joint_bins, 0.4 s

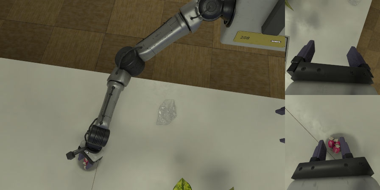R joints 48 52 -47 52 46 -51 -142, 630 -647 60, 46 -34 -82, -60 -80 0, 40. L joints 72 38 -60 119 -88 82 -7, 445 67 315, 3 -52 -85, -100 -8 2, 94. Torso joints 310. Base. Camera 795 -375 1160, -42 -7 -91, -16 99 0

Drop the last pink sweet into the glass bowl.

129 131 128 133 129 123 129 110 128 128 128 128 128 128 128 255 128 128 128 128
